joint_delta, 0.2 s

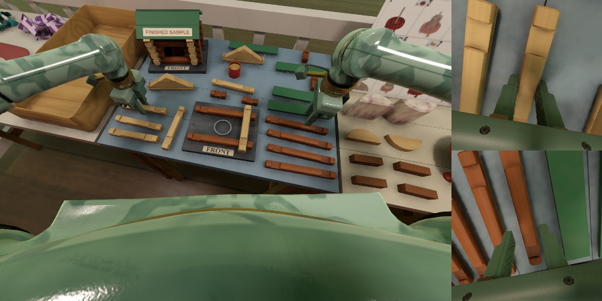R joints 78 61 -81 119 111 -106 17, 416 -271 908, 0 0 -100, 96 -27 0, 33. L joints 80 50 -88 93 106 -95 -29, 505 288 856, 0 0 -100, 98 -21 0, 23. Torso joints 313. Base. Camera 134 -1 1324, 39 -1 -92, -3 -100 0

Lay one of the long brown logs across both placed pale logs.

R500501500500500500500500 L528504503532532463504477 B500500500
